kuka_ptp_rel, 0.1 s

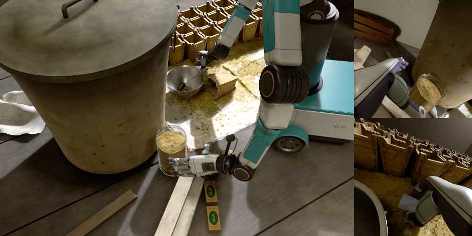R joints 34 20 -65 50 -31 -54 164, 443 -251 19, 32 12 -94, 34 -94 0, 35, tips 15 19 122, 24 69 123, 6 69 122, -8 29 66, -17 31 58. L joints 7 53 -48 59 51 57 80, 358 421 202, 56 -71 -43, -79 -61 0, 93, tips 15 32 109, 21 -125 104, 4 -126 109, -13 -126 105, -30 -120 82. Torso joints 6. Camera 183 1193 1204, 18 -67 -72, -98 -22 -4

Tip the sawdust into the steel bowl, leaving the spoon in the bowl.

R: GRIP(20.3)
